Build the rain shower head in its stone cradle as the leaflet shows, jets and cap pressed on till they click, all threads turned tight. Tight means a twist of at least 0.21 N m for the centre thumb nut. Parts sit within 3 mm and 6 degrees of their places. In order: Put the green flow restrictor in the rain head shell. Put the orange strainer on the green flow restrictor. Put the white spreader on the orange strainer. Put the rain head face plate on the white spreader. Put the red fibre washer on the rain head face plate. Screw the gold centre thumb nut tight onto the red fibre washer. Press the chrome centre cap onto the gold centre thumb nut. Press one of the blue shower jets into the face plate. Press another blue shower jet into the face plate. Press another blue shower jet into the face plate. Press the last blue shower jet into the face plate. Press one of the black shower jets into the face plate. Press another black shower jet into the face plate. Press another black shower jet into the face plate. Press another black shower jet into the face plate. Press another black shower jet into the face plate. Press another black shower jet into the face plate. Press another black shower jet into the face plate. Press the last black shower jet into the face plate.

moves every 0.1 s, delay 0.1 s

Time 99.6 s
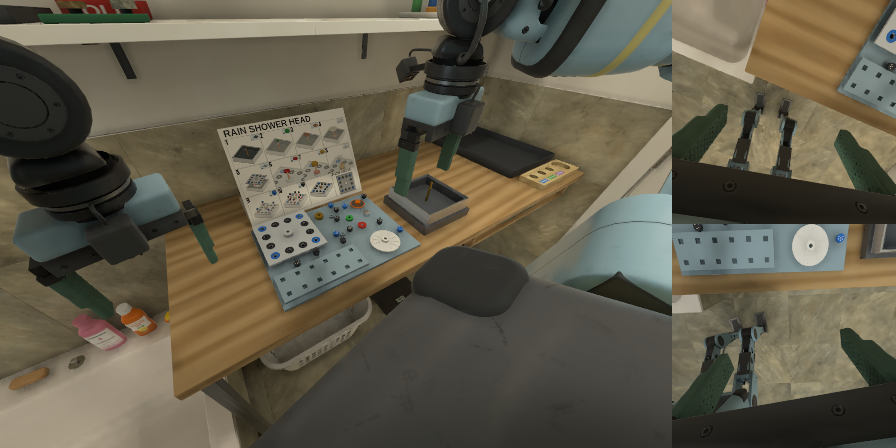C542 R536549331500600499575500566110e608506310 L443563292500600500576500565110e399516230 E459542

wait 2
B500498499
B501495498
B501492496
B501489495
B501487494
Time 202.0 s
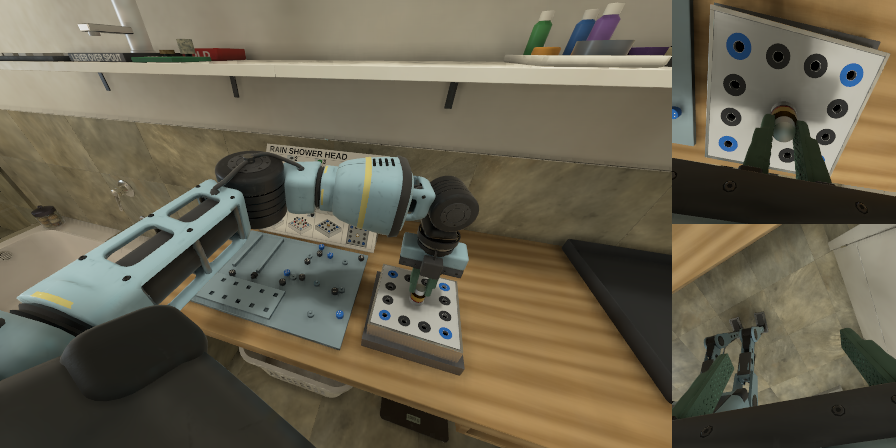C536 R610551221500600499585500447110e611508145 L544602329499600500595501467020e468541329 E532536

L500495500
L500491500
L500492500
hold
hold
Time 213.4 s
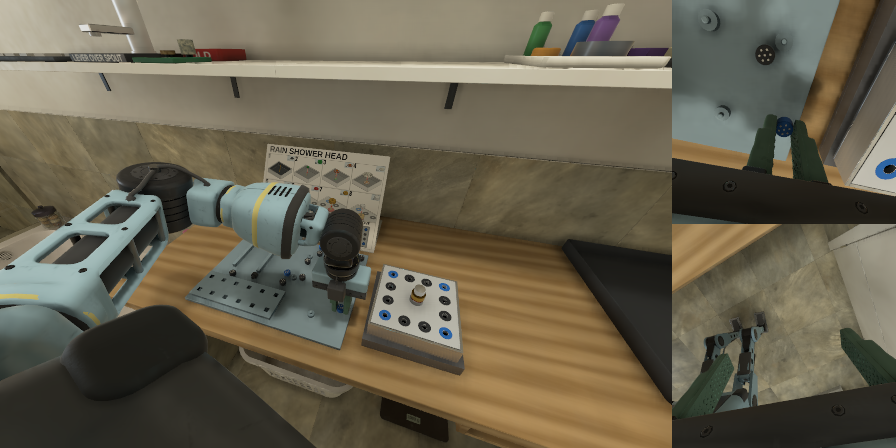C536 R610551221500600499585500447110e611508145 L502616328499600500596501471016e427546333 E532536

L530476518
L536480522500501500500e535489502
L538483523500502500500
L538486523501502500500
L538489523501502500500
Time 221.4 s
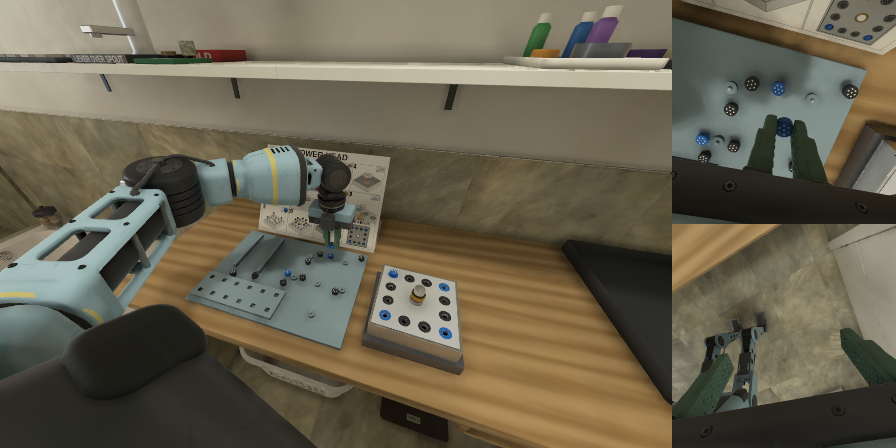C536 R610552221500600499585500447110e611508145 L497607369499600500595501470016e430544333 E532536

L524491456500501500500
L524491456500501500500e510492501
L524492456e513491501
L524492456499501500500
L525491456499502500500
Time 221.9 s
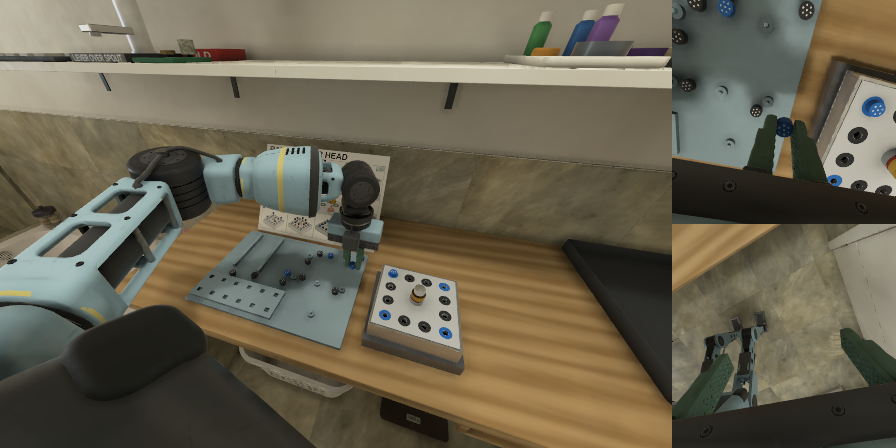C536 R610551221500600499585500447110e611508145 L510602345499600500595501469016e434540334 E532536

L525492456
L524495457
L520503462e522498499
L517512468e519502499
L511517481e514506499
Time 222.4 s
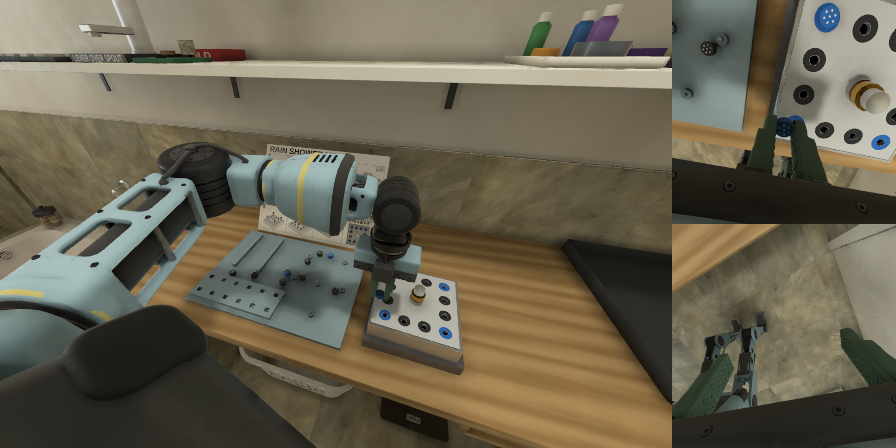C536 R610551221500600499585500447110e611508145 L522601323499600500594501467016e446539334 E532536

L505517491
L501511498
hold
L500500500
L500500500500501500500
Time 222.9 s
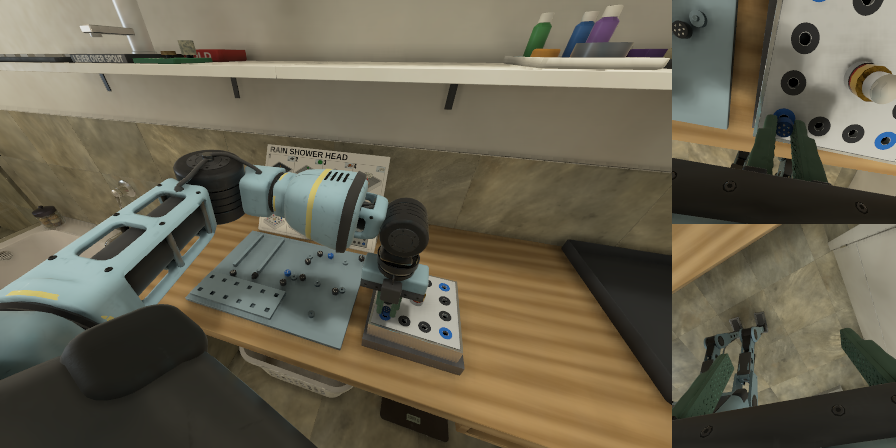C536 R610552221500600499585500447110e611508145 L525607319499600500595501467016e450541333 E532536

L500500500
hold
hold
L500502500
L500504500
L500506500
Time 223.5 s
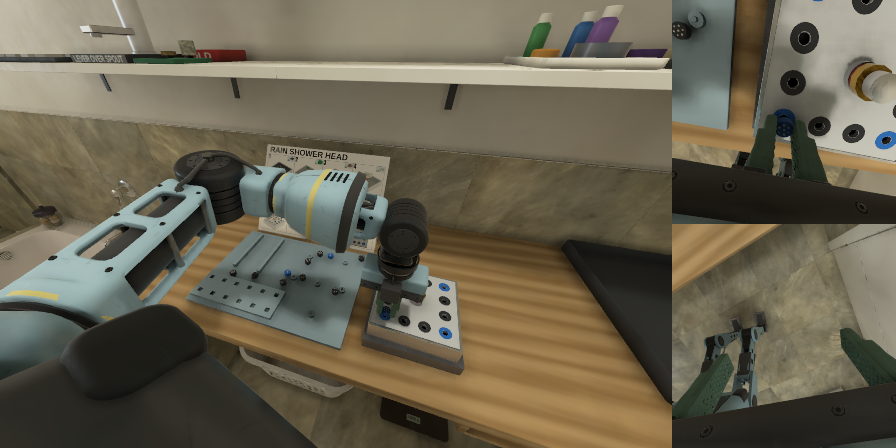C536 R610552221500600499585500447110e611508145 L525607319499600500594501466016e450542333 E532536

L500507501
L500508501
L500510500
L500511500
L500514500
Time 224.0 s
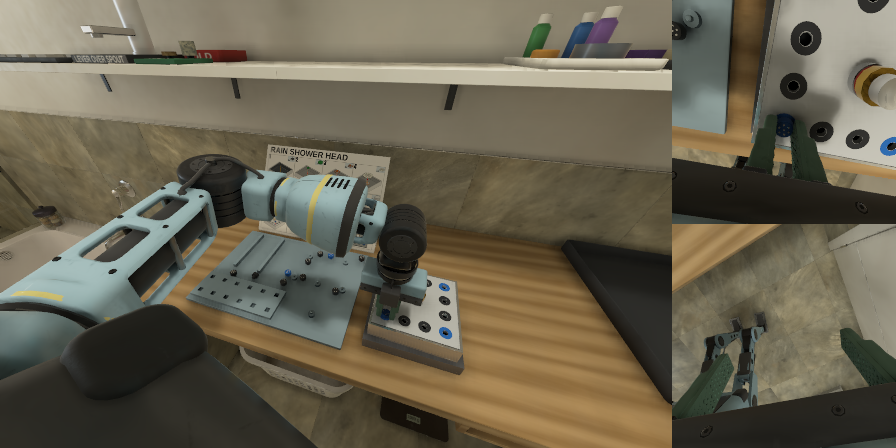C536 R610552221500600500585500447110e612509146 L525610320499600500594501466016e451543334 E532536

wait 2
L500513500
hold
L500511500
L500505500
L500500500
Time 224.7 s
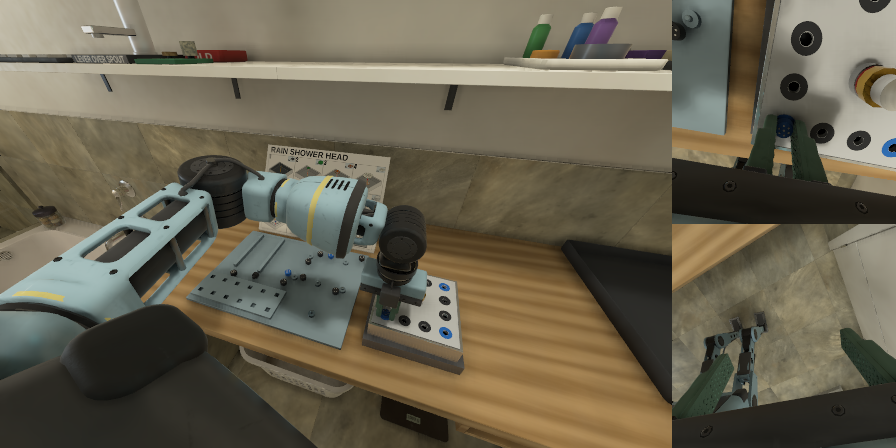C536 R610552221500600499585500447110e612509146 L525610320499600500594501466016e451544334 E532536

L500498499
hold
hold
hold
L500498500500500500510
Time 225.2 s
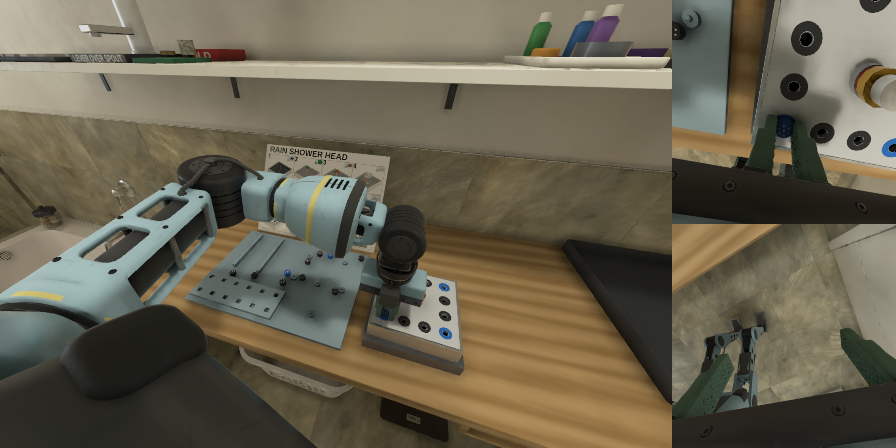C536 R610551221500600499585500447110e611508145 L525610319499600500594501466016e450544333 E532536

hold
hold
hold
hold
hold
hold
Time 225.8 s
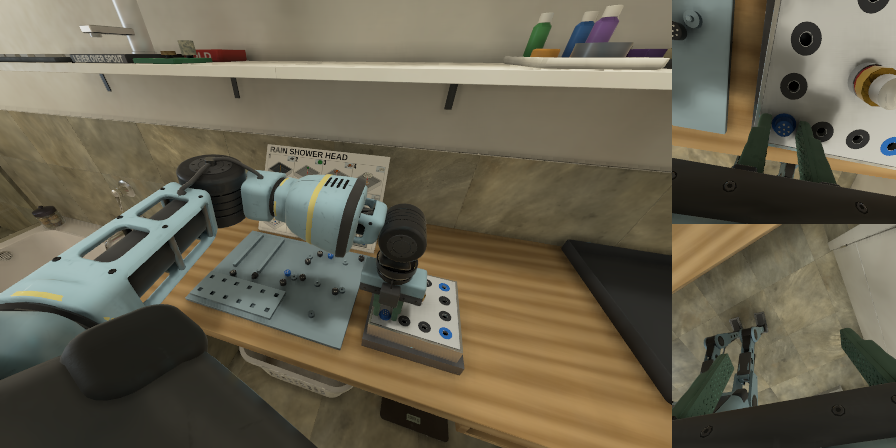C536 R610552221500600499585500447110e611508145 L525610320499600500594501466026e450543333 E532536

L500494499
L499487501500500500503
L495482509500501500500
L490482519500503500500e486489501
L484490531500508500500e480493501
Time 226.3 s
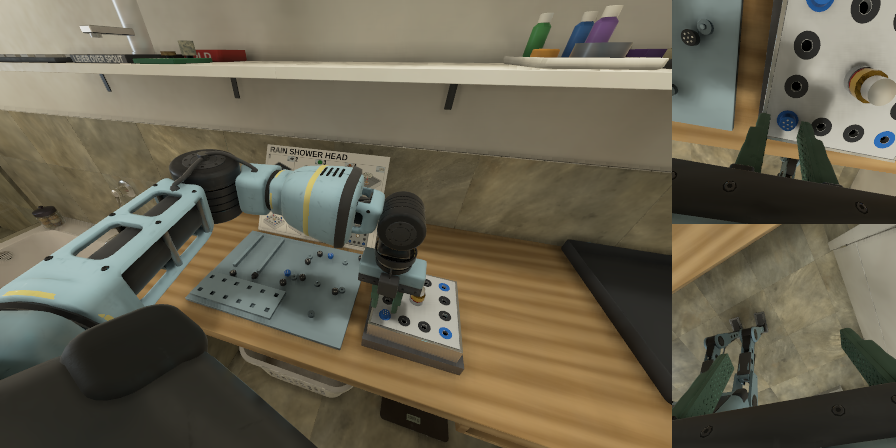C536 R610552221500600499585500447110e611508145 L523604322499600500594501465029e449541334 E532536

L480500539500513500500e477501501
L479506541500516500500e478506501
L479510539500517500500e480506500
L481509537500517500500
L482508537500517500500
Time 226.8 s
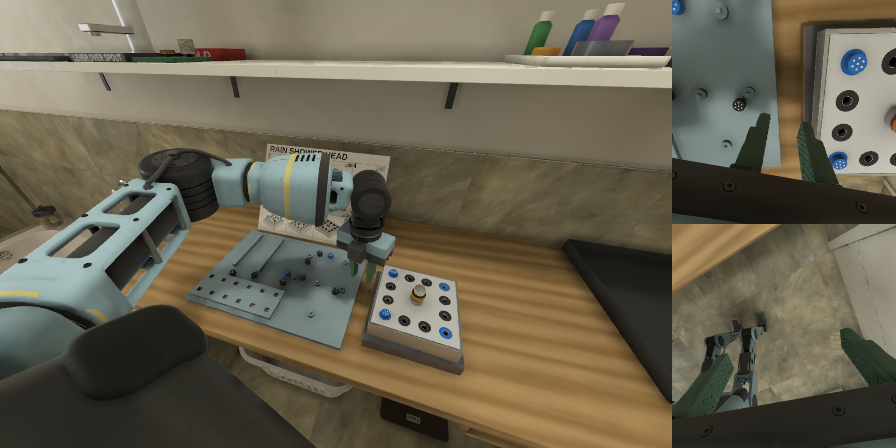C536 R610551221500600500585500447110e611509145 L513605342500600500582500442029e438541334 E532536

L481510536500517500500
L481508537501517500500
L480508538501517500500
L480510539500516500500
L480512538500515500500e499504500
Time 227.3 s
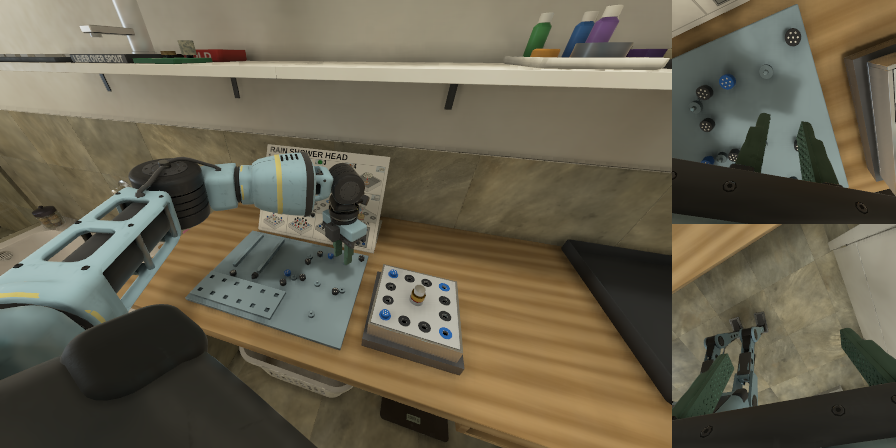C536 R610552221500600499585500447110e611508145 L502610363499600500560500420029e432545334 E532536

L482512536500512500500
L486513527501507500500
L491515517
L496510509
hold
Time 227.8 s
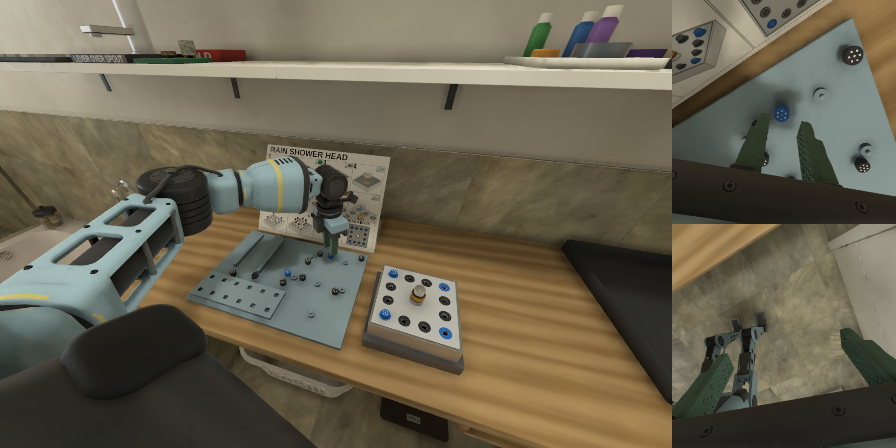C536 R610552221500600499585500447110e611508145 L495617377499600500547500412029e433548334 E532536

hold
hold
hold
L500507500
L500513500
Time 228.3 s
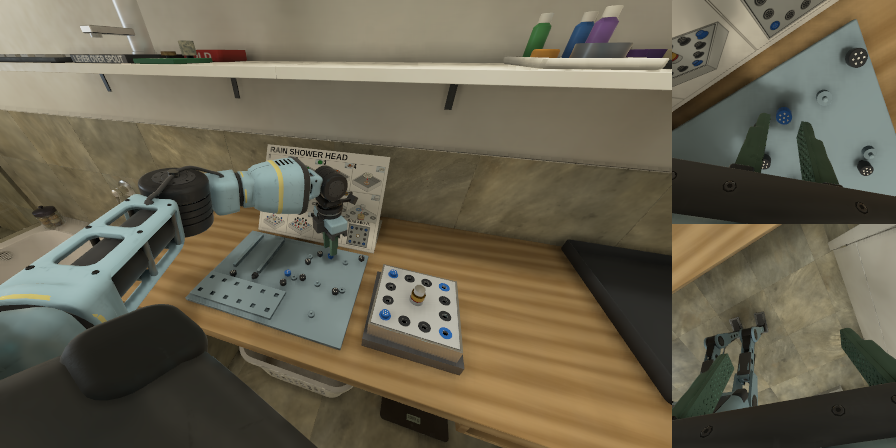C536 R610552221500600499585500447110e611508145 L495618378499600500548500412029e433549334 E532536

L500515500
L501512500
L501508500
L500503500
hold
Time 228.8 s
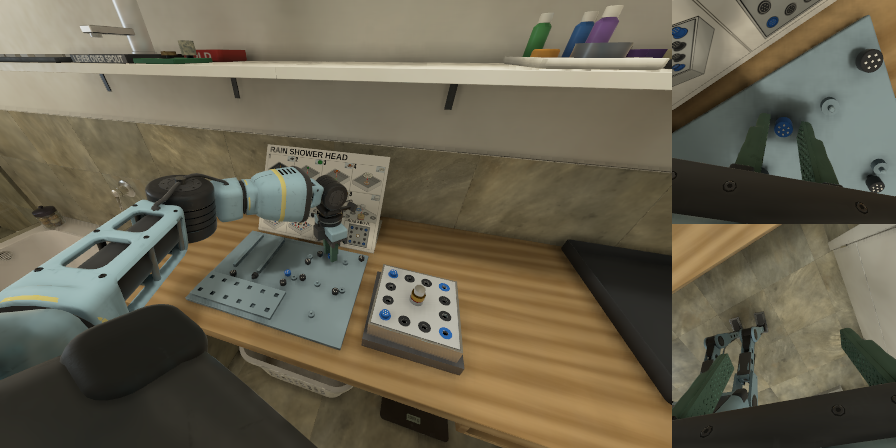C536 R610552221500600499585500447110e611508145 L495623377499600500548500412029e434552334 E532536

L500499500500500500471
hold
hold
hold
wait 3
L500491500
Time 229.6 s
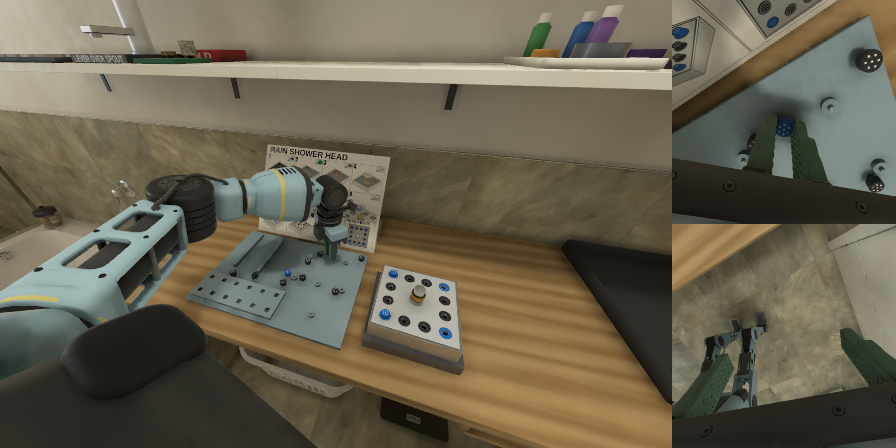C536 R610552221500600499585500447110e611508145 L495623377499600500548500412016e434552334 E532536

L501481499
L505473494500499500500
L511472486500498500500e500484501
L521475475500495500500e505484501
L529480466499491500500e510489501
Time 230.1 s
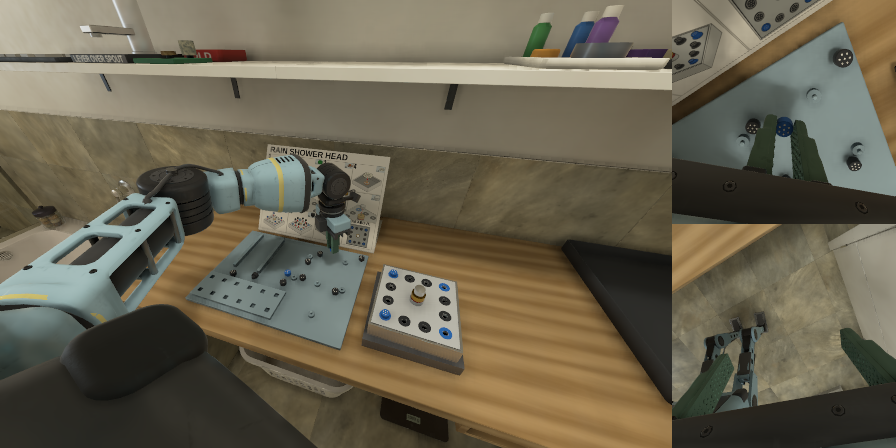C536 R610552221500600499585500447110e612508145 L497613375500600500549500413016e433547334 E532536

L533485462499489500500e514492501
L534489460499488500500e518494501
L534489460500487500500e520493500
L534490460500486500500e523493499
L534490460500485500500
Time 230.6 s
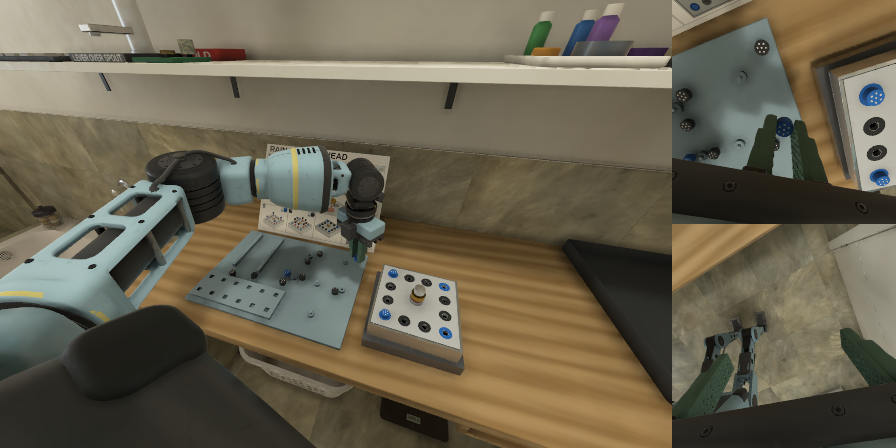C536 R610551221500600499585500447110e611508145 L514604354499600500566500424016e441542334 E532536

L534490460499485500500
L534490461499485500500
L534490460500486500500e532493495
L534489460500486500500e532491493
L534490460500486500500e533493491
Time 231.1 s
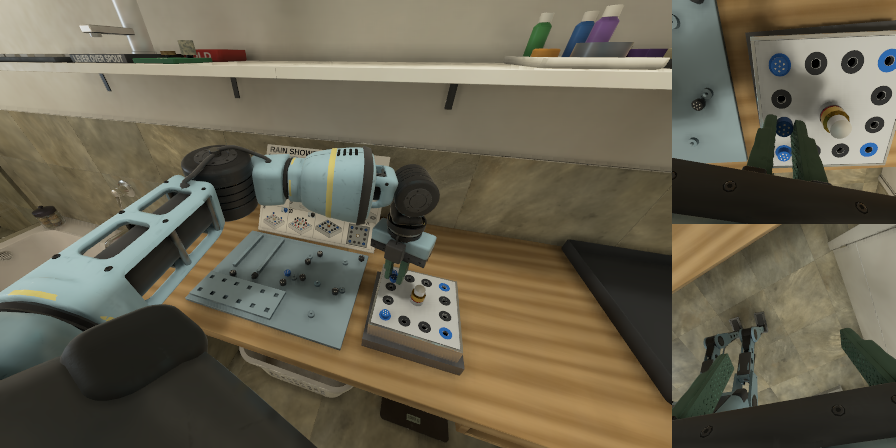C536 R610551221500600499585500447110e611508145 L533599333499600500584501445016e457538332 E532536

L534492461500488500500e535493488
L533499462500489500500e535497487
L527512468500491499500e529506489
L519525477499494500500e521514492
L511525488e513512495
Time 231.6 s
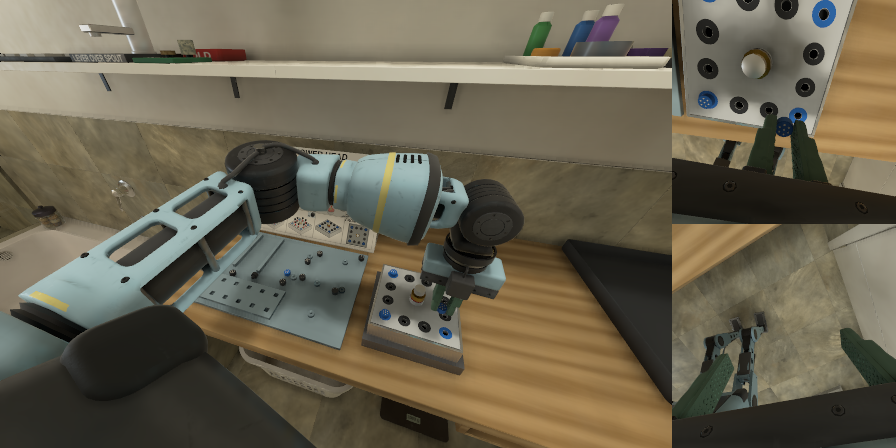C536 R610551221500600499585500447110e611508145 L550598313499600500593501464016e475537326 E532536

L504522495
L501512499
hold
hold
hold
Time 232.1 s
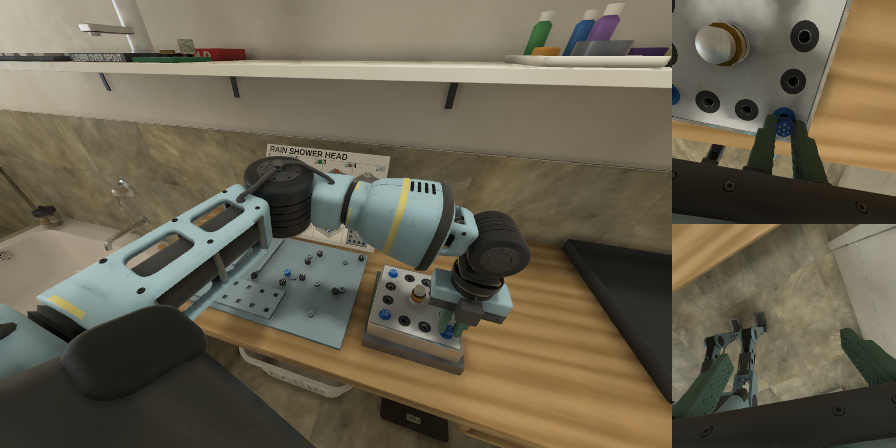C536 R610551221500600499585500447110e611508145 L553606309499600499594501466016e479541325 E532536

L500502501
L500503502
L500505502
L500507501
L500509500
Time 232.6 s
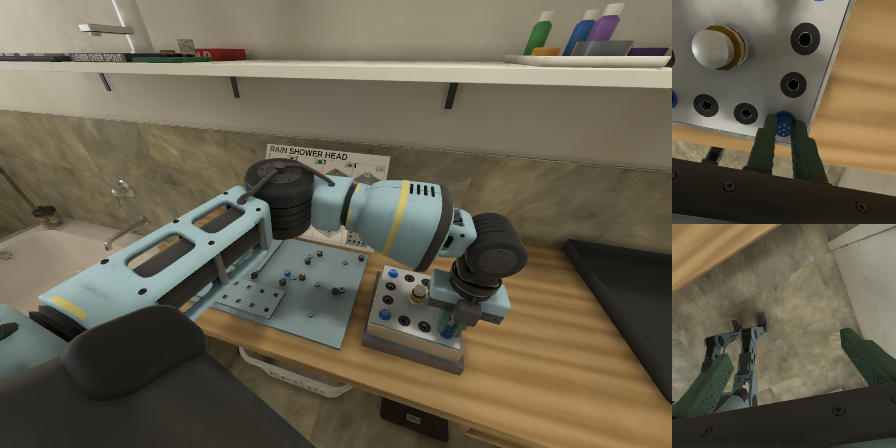C536 R610551221500600499585500447110e611508145 L553608310499600499594501467016e479542325 E532536

L500509500
L499511500
L499514500500500500500
L499515500
hold
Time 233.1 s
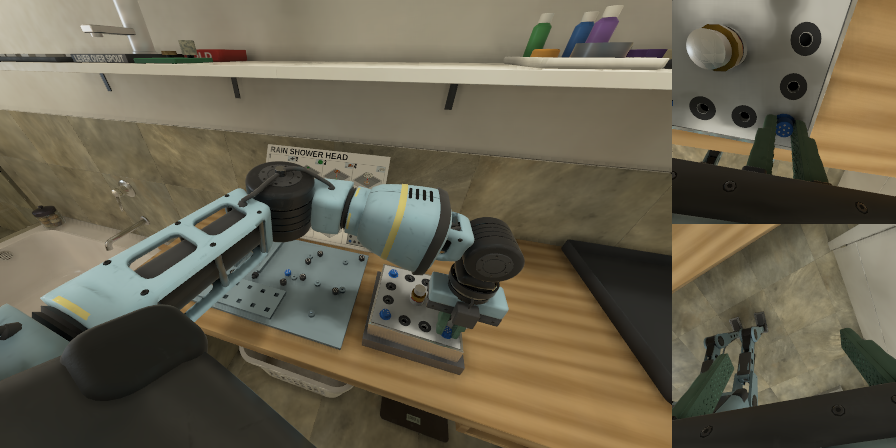C536 R610551221500600499585500447110e612508146 L553610310500600500594500467017e479543325 E532536

hold
L500506500
L500500500
L500499500
L500498500
hold
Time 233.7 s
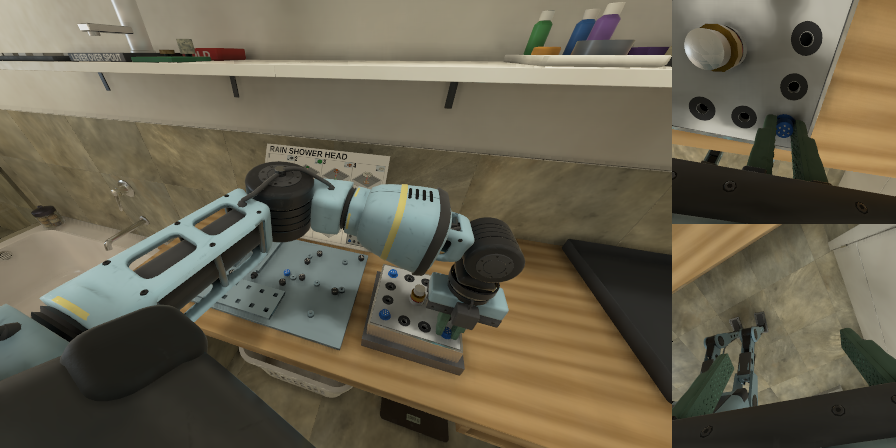C536 R610551221500600499585500447110e611508145 L553609309499600500594501466016e479543325 E532536

hold
L500498500500500500510
hold
hold
hold
hold
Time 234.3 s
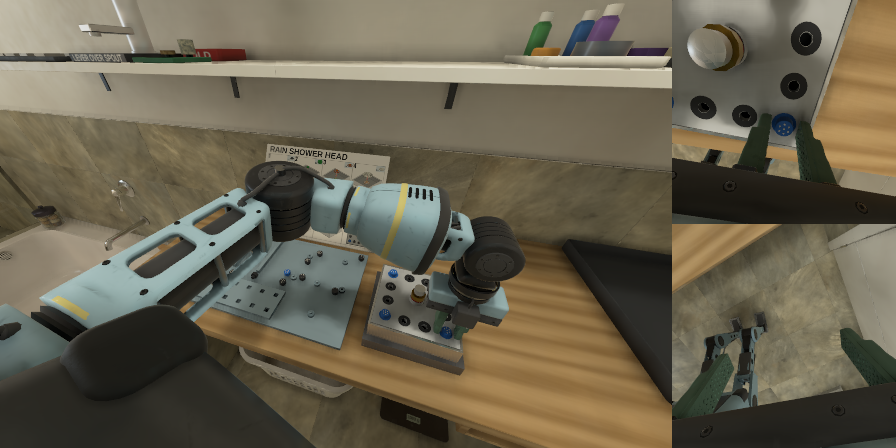C536 R610551221500600499585500447110e611508145 L553609310499600500594500467026e479543325 E532536

hold
L500494500
L499486500
L494475503500498500500
L486471508500496500500e485481505
L472479516500493500500e470485511
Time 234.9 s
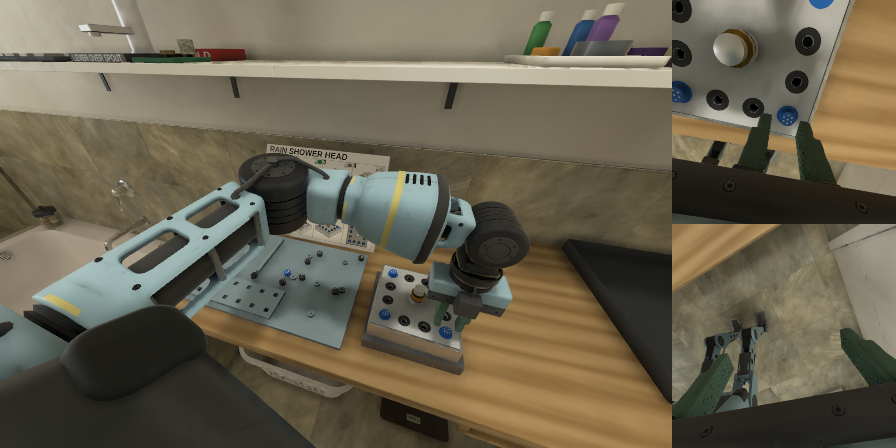C536 R610551221500600499585500447110e611508145 L551601311499600500595501468026e477540325 E532536

L459491523500490500500e458492515
L452503527500487501500e452500515
L452506528500485500500e451502512
L452510527500484500500e451504509
L452511527500483500500e451506506
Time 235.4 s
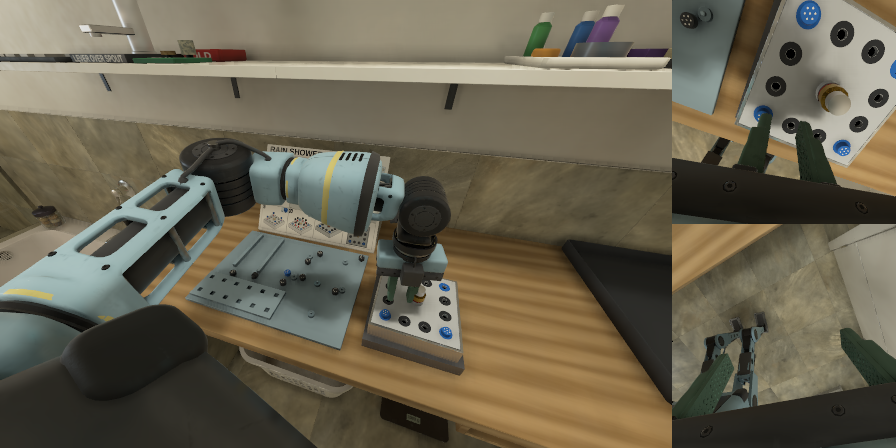C536 R610551221500600499585500447110e611508145 L529600324500600500600500490026e455537332 E532536

L453510528500482501500e453504502
L452510528500482501500e454504499
L453509527500483500500e453504496
L452511527500483500500e455507494
L452510528500483500500e458507492
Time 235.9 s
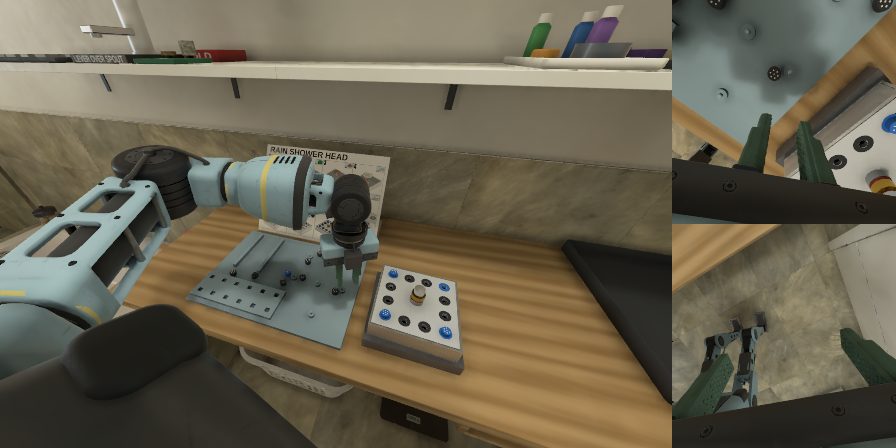C536 R610552221500600499585500447110e611509145 L503605338500600500597500523026e429540333 E532536

L452510527500484501500e460506490
L453509527500485500500e462506488
L454509528500486500500e465505487
L455512527500488500500e470505487
L459512524500492501500
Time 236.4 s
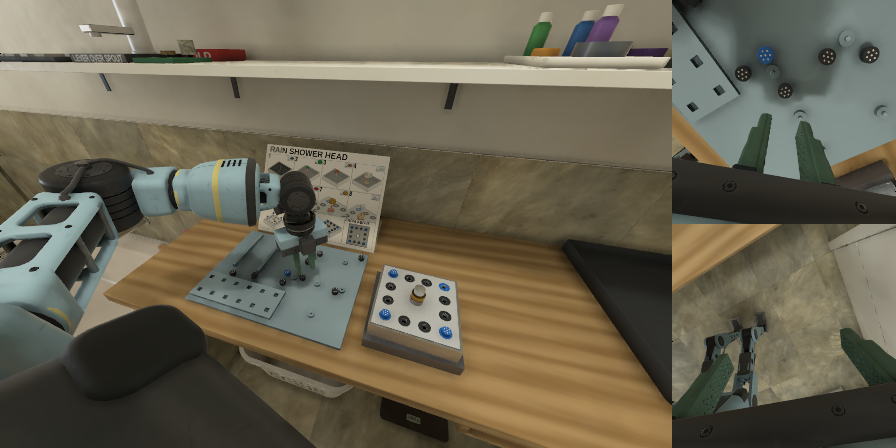C536 R610551221500600499585500447110e611508145 L477610353500600499587500550026e408542327 E532536

L468514518500496501500
L479516511
L491510506
L497504502501500500500
hold
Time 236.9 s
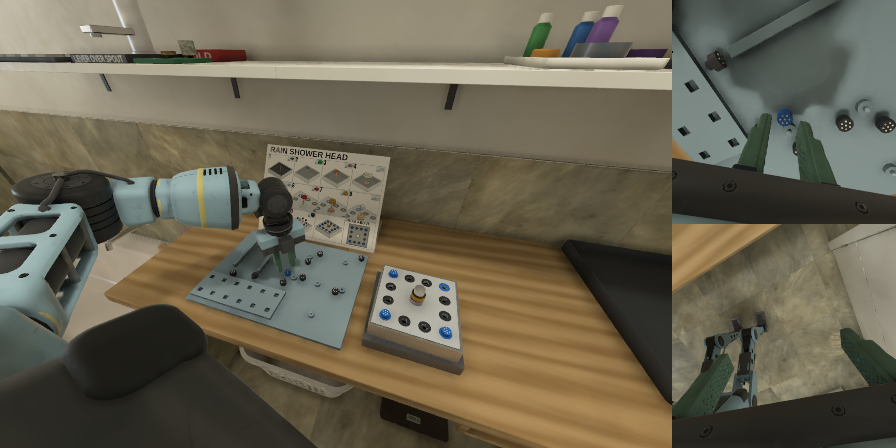C536 R610552221500600499585500447110e611508145 L465617360499600499584501554026e400546323 E532536

hold
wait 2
L501499500
L502499500
hold
hold
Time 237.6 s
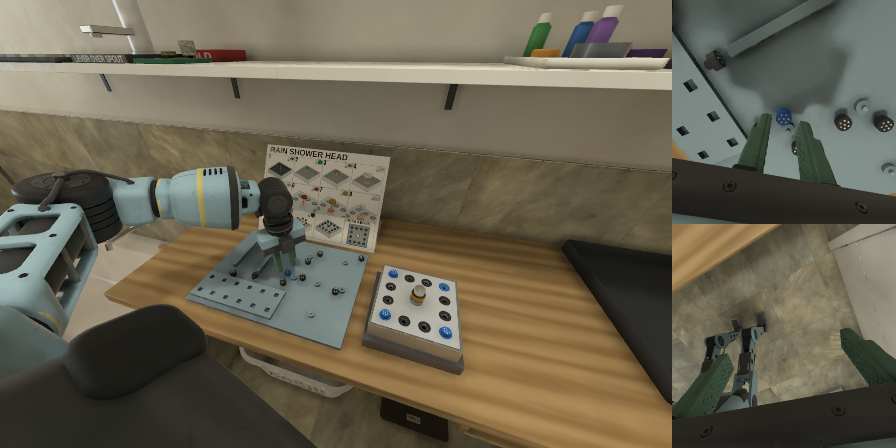C536 R610552221500600499585500447110e611508145 L465617360499600500584501555026e400546323 E532536

hold
L500506499500495500500
L500513499500491500500
L500515499500493500500
L500513500
L499507500
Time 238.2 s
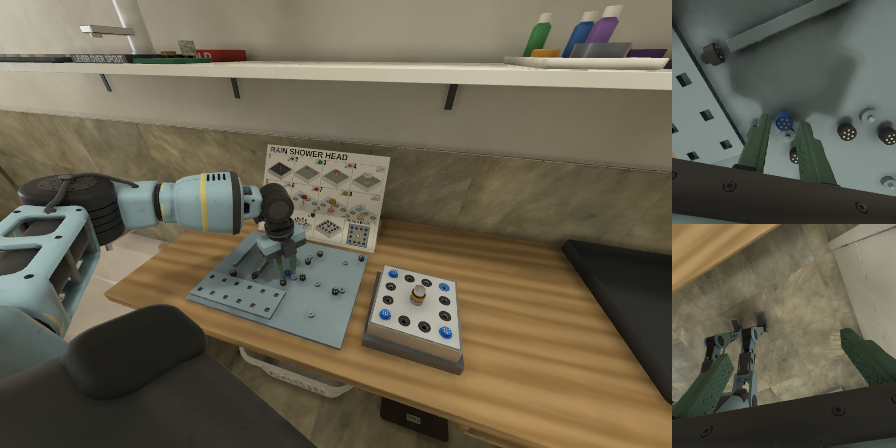C536 R610552221500600499585500447110e611508145 L465621360499600500579501562026e400547324 E532536

hold
L500500500
L500500500500500500474
hold
L500500500
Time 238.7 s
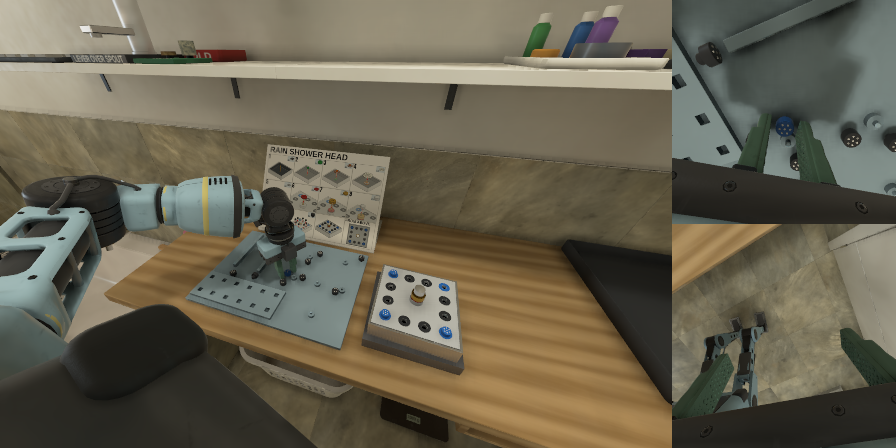C536 R610552221500600499585500447110e611508145 L465623360499600500579501562020e400548324 E532536

hold
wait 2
L500491500
L501480500
L508473498500501500500
L518472496500503500500e509488505
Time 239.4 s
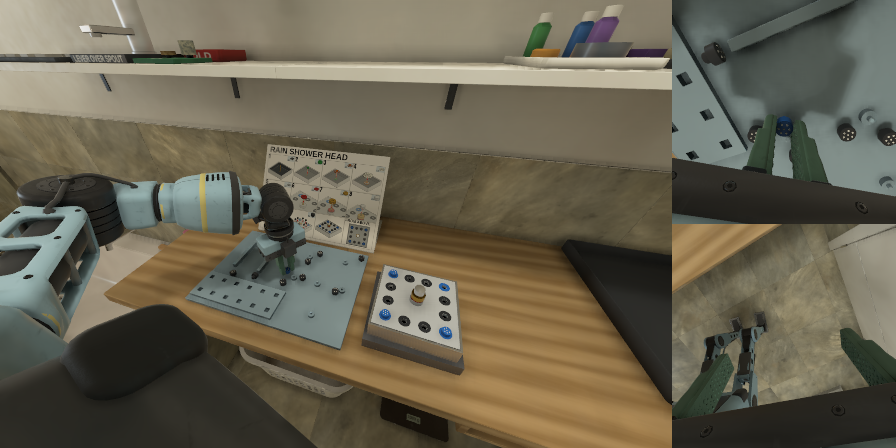C536 R610552221500600499585500447110e611508145 L465617360499600500579500562016e400546323 E532536

L532476493499507500500e522488511
L544481490499511500500e533491515
L550486489500513500500e537493515
L551490488500514500500e541494514
L551490489500516500500
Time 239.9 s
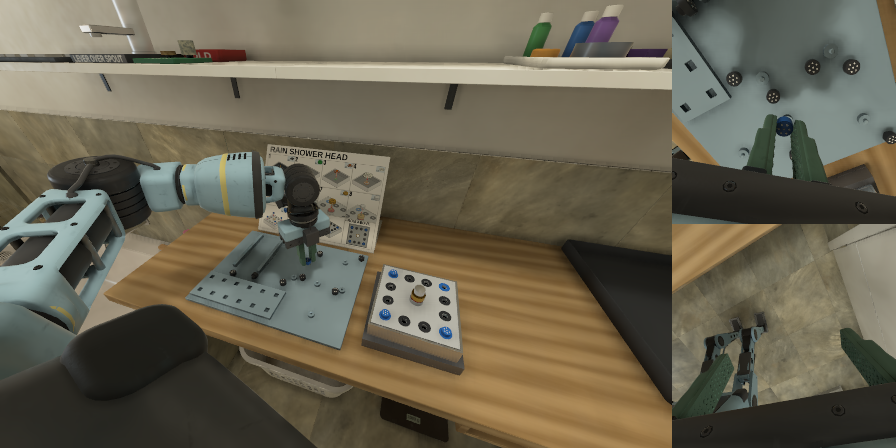C536 R610552221500600499585500447110e611508145 L483607356499600500587501549016e412541329 E532536

L551491489500517500500
L551492488500517500500
L551491488500517499500
L551490488500518499500e547495502
L551490489500518500500e548492498
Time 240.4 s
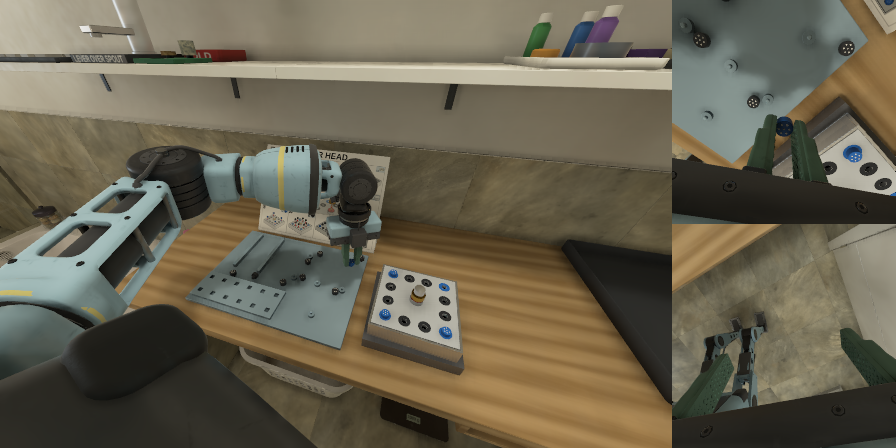C536 R610552221500600499585500447110e611508145 L511602350499600499598501520016e436540334 E532536

L551491489500518500500
L551490489500517499500
L550492488500516500500
L551491489501515499500
L551495488501514499500
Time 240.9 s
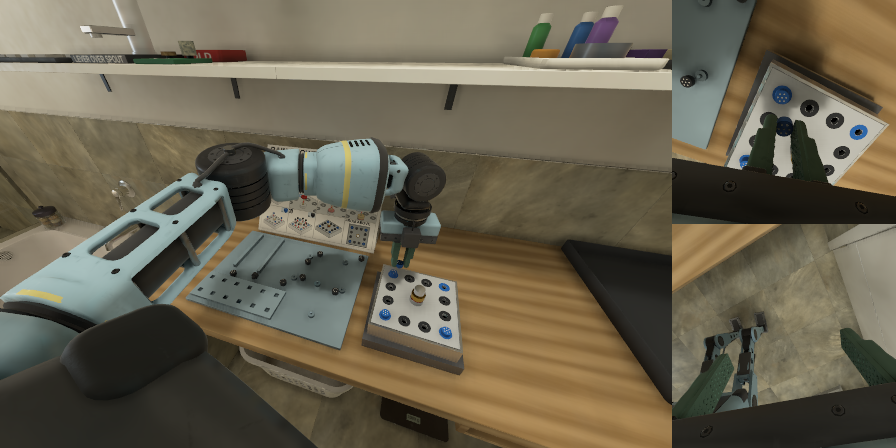C536 R610552221500600499585500447110e611508145 L539597344499600499599501488016e464538330 E532536

L549500488500513500500e552501477
L540512491500509500500
L530524494501506499500
L515527498
L505522500500501500500
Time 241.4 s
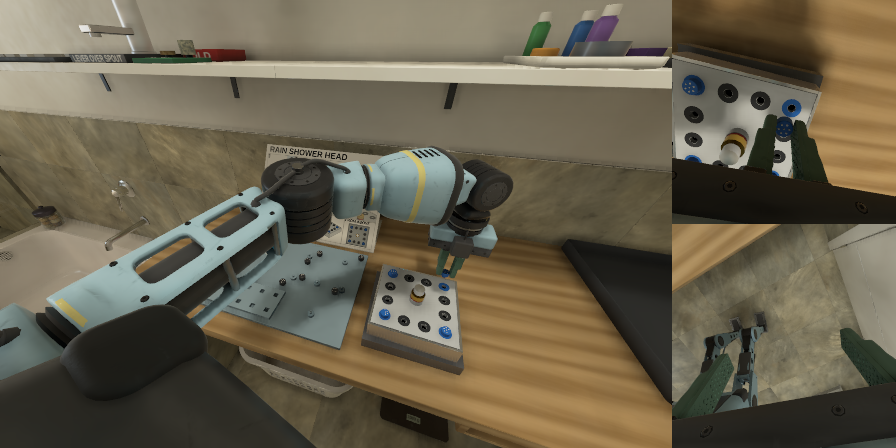C536 R610551221500600499585500447110e611508145 L562600338499600500595501468016e487541320 E532536

L501511501
hold
L500500500
hold
hold
hold
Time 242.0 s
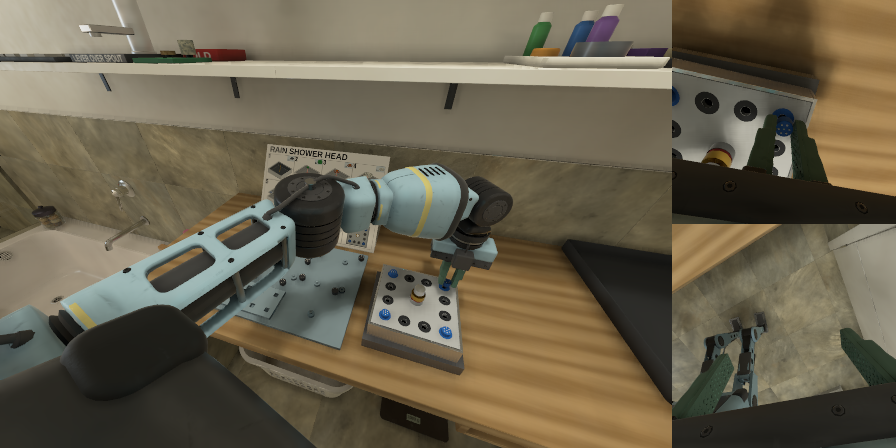C536 R610551221500600499585500447110e611508145 L563606338499600500594501467016e490545318 E532536

hold
L499500500
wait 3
L500501500
L500503500
L500506500
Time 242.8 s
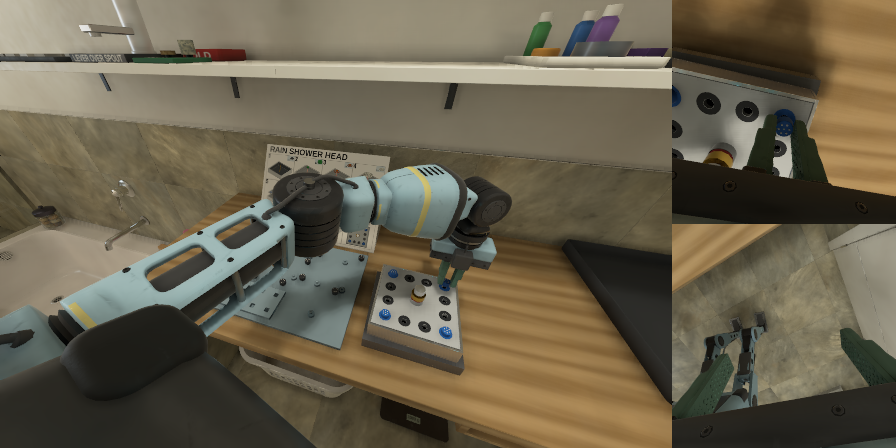C536 R610551221500600499585500447110e611508145 L563607338499600500594501467016e489545318 E532536

L500507499
L500508499
L500510500
L500511500
L500514500
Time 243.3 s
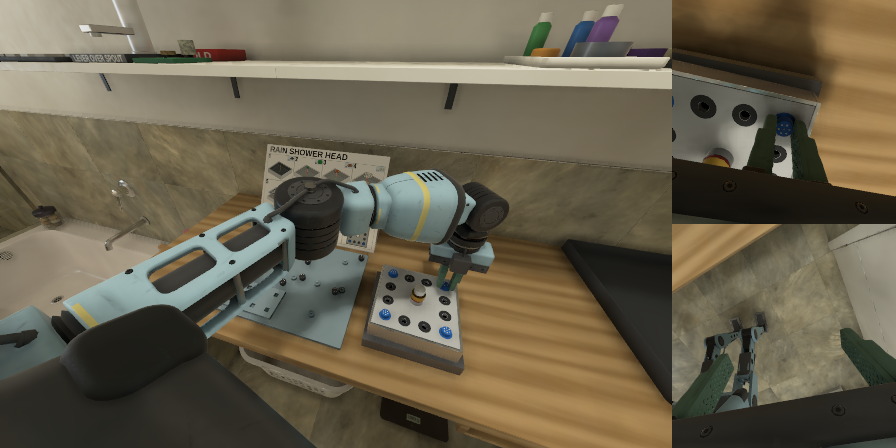C536 R610551221500600500585500447110e612508146 L563609338499600500594500467016e489547318 E532536

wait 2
L500513500
hold
L500512500
L500505500
L500499500
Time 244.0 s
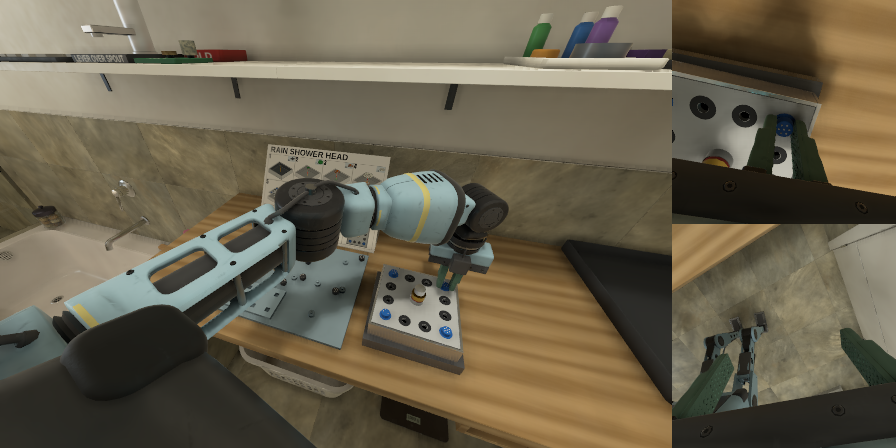C536 R610551221500600499585500447110e612508146 L563609338499600500594501467016e490547319 E532536

L500498500
hold
hold
hold
L500498500500500500510
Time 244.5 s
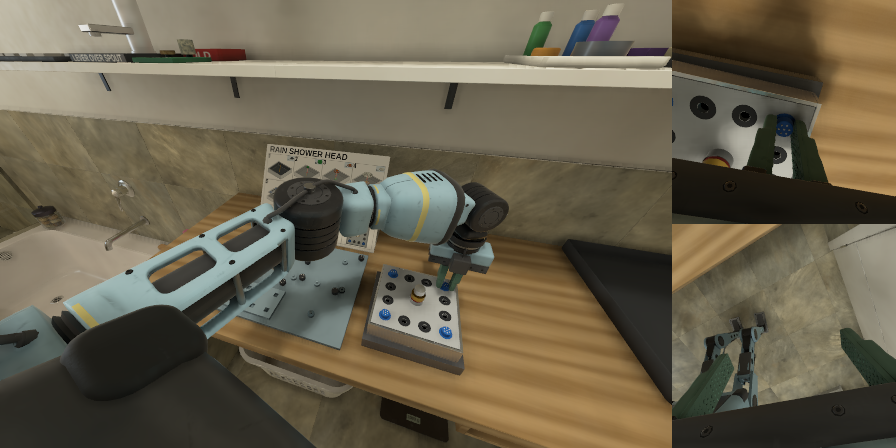C536 R610551221500600499585500447110e611508145 L563609338499600500594501467016e489547318 E532536

hold
hold
hold
hold
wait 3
L500493500
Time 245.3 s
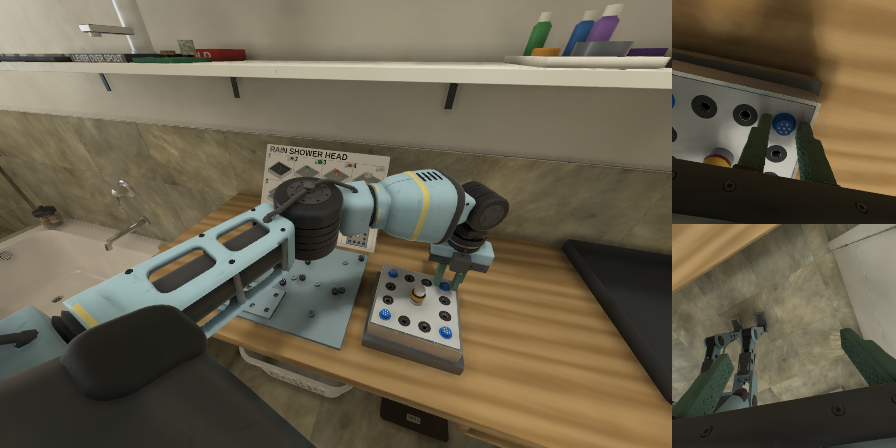C536 R610551221500600499585500447110e611508145 L563609338499600500594501467026e489547318 E532536

L499486501
L492482506e492486505
L484484512
L474491522500499500500
L466502527
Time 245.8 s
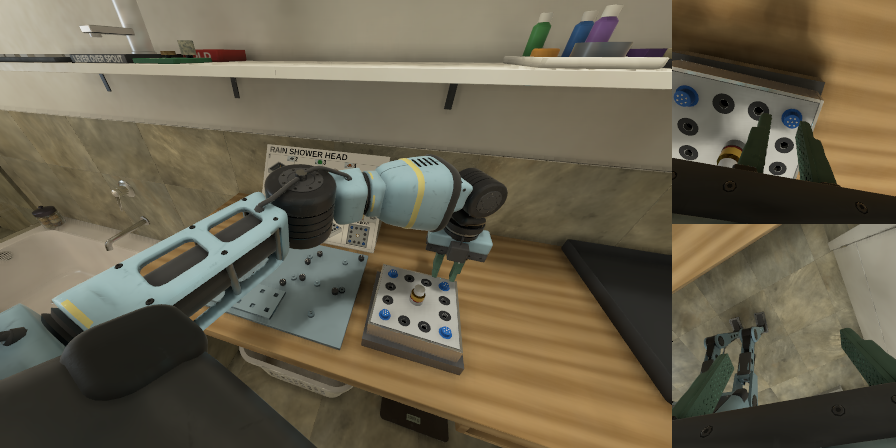C536 R610551221500600500585500447110e611508145 L558602342499600500594501467026e483542323 E532536

L462508530500499500500
L463511530500499500500
L463511530500498500500e471503512
L463512530e472502510
L463511531500499500500e473504509
